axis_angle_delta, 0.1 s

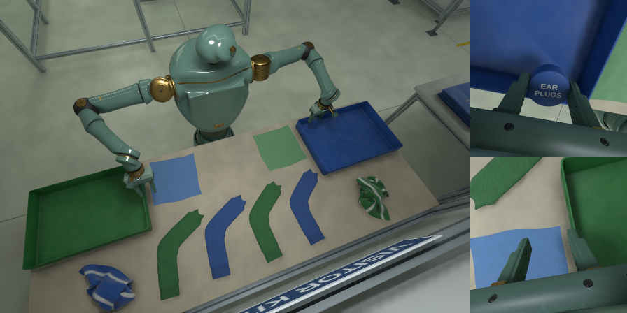R 449 -431 144, 42 0 -91, 0 -100 0, 50. L 299 543 103, 0 -1 -100, 0 -100 1, 51. Base. Camera 850 -190 1094, -42 19 -89, 33 94 4

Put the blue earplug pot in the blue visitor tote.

right position: 0.0 0.0 0.0
left position: 0.1 0.0 -2.8; gripper: 4.9
base: 0.0 0.0 0.0
